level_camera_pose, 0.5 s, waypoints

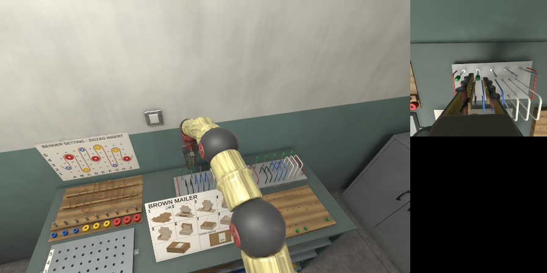R -78 880 732, 0 100 0, 97 0 25, 23. Base. Camera 1897, 0 67 74, 100 0 0
R481720433500600500597500525023 B500500500

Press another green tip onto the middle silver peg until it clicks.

R499705427500600499597500525023
